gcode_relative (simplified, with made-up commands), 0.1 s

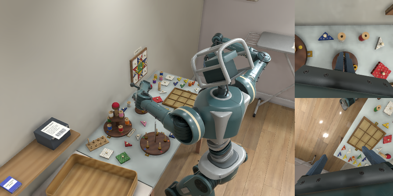R 390 -429 302, 0 1 -100, 42 91 1, 110. L 660 37 65, 42 4 -91, 10 -100 0, 5. Base. Camera -520 916 1241, 61 -50 -61, -64 -77 -1

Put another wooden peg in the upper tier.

T2 G91 G1 X-0.1 Y0.0 Z-4.1 A0.0 B0.0 C0.0 S0.0
